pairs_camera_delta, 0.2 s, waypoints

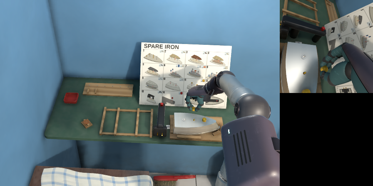R 241 67 1525, 0 74 67, -81 -39 43, 9, tips 14 34 124, 24 56 125, 6 59 125, -10 44 56, -22 42 51. Base. Camera 2014, 0 -74 -67

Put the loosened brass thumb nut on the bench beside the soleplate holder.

position x=+10 y=-3 z=+11 rotation rx=+0.7 ry=+18.9 rz=+17.1 grip=-9 thumb thumb_x=+1 thumb_y=+14 thumb_z=-5 index index_x=-1 index_y=-7 index_z=-3 middle middle_x=+0 middle_y=-7 middle_z=-3 ring ring_x=+0 ring_y=+0 ring_z=+0 little little_x=+1 little_y=+0 little_z=+1
